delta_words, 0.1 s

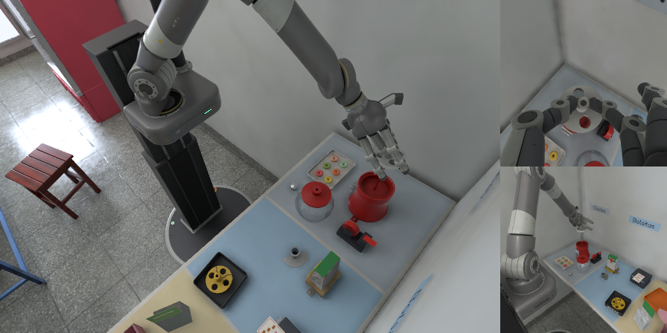R 347 670 555, 63 74 -24, -28 -7 -96, 15, tips 0 -21 175, 30 95 176, 0 17 177, -30 94 176. Base. Camera 1012, -8 79 61, 100 10 0

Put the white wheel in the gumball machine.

R down 3 away 1 close 15t500512496i500500500m500481492r500500500 B500500500
